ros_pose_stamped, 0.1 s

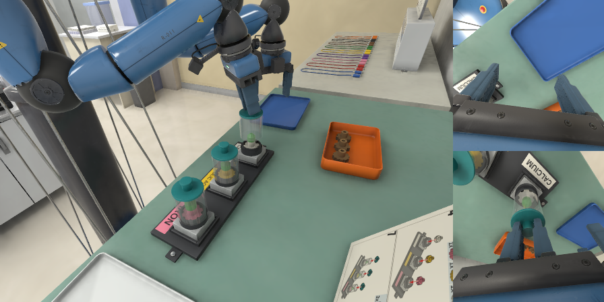R 411 108 160, 18 16 -97, -67 74 0, 20. L 411 299 111, 0 0 -100, 77 64 0, 94. Base. Camera 574 -387 403, -35 74 -58, 92 39 -7
right_pose: {position: {x: 0.4109, y: 0.1079, z: 0.1599}, orientation: {x: -0.355, y: 0.927, z: 0.043, w: 0.113}}
right_gripper: {position: 0.0199}
left_pose: {position: {x: 0.4105, y: 0.2992, z: 0.1111}, orientation: {x: -0.423, y: -0.906, z: 0.000, w: 0.001}}
left_gripper: {position: 0.0940}
base: {forward: 0.0000, left: 0.0000, turn_left: 0.000}

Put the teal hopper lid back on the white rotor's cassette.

right_pose: {position: {x: 0.4110, y: 0.1080, z: 0.1396}, orientation: {x: -0.355, y: 0.927, z: 0.043, w: 0.113}}
right_gripper: {position: 0.0000}
left_pose: {position: {x: 0.4108, y: 0.2992, z: 0.1110}, orientation: {x: -0.423, y: -0.906, z: 0.000, w: 0.001}}
base: {forward: 0.0001, left: -0.0001, turn_left: 0.000}
